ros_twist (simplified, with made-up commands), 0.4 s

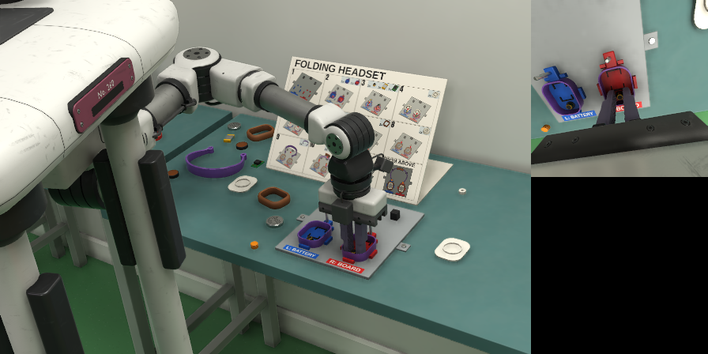R 434 -373 763, 0 0 -100, -33 -94 -1, 14. Base. Camera -642 -601 1546, 82 29 -49, 27 -96 -10

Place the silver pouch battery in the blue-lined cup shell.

twist: {linear: {x: 0.003, y: 0.005, z: 0.043}, angular: {x: 0.00, y: 0.00, z: 0.00}}
gripper: {position: 0.014}
cmd_vel: {linear: {x: 0.000, y: 0.000}, angular: {z: 0.000}}
